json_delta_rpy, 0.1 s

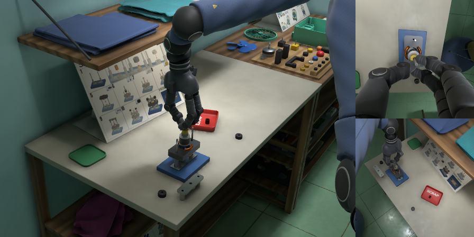R 498 -600 171, -10 2 -100, -79 61 9, 0, tips 0 -8 175, 15 11 178, -15 2 175. Base. Camera 592 629 904, -5 -86 -50, -100 4 3

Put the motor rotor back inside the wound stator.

{"arm": {"position": {"x": 0.0, "y": 0.4, "z": -0.8}, "rotation": {"roll": 0.0, "pitch": 0.3, "yaw": 0.0}}}
